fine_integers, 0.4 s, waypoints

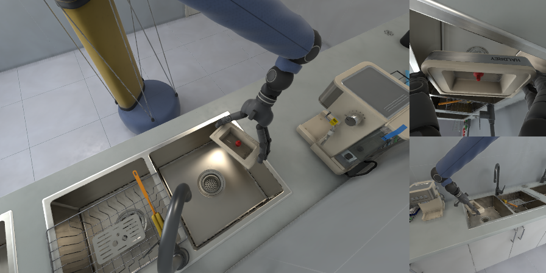R 783 -585 861, -24 -42 -87, 87 -49 0, 152, tips 0 -103 169, 15 108 166, -15 104 169. Camera 722 -938 1485, -10 48 -87, 97 24 2
78325,-58540,86064,24293,14293,-6286,15230,0,-10319,16891,1517,10805,16616,-1517,10424,16897

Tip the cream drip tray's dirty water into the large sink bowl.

77773,-62009,84972,26749,11252,-6056,15230,0,-8159,17804,1517,9507,17215,-1517,8126,17796
